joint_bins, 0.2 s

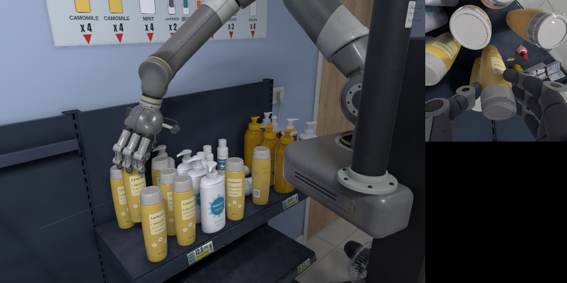R joints -12 39 40 105 -36 35 -84, 477 446 252, 8 30 -95, -76 63 14, 48, tips 0 -35 175, 30 19 174, 0 36 178, -30 37 178. Torso joints 892. Base. Camera -368 568 601, 86 -38 -33, -41 -91 -3

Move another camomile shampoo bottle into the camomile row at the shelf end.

115 141 115 125 122 113 142 55 128 128 128 128 128 128 128 128 128 128 128 128 128 128 128 128
